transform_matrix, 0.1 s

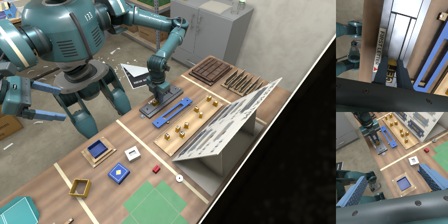R 364 -221 1139, 24 70 -67, 94 -33 0, 110. L 388 163 888, 0 0 -100, 100 0 0, 18. Base. Camera 855 -267 1534, -44 47 -76, 73 69 0
right matrix: 0.223 0.944 0.242 0.364 0.637 -0.329 0.697 -0.221 0.738 -0.002 -0.675 1.139; gripper: 0.110
left matrix: -0.002 1.000 -0.005 0.388 1.000 0.002 0.004 0.163 0.004 -0.005 -1.000 0.888; gripper: 0.018
base: 0.000 0.000 0.000

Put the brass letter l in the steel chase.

right matrix: 0.223 0.944 0.241 0.364 0.637 -0.329 0.697 -0.221 0.738 -0.002 -0.675 1.139
left matrix: -0.002 1.000 -0.005 0.388 1.000 0.002 0.003 0.164 0.003 -0.005 -1.000 0.888; gripper: 0.032
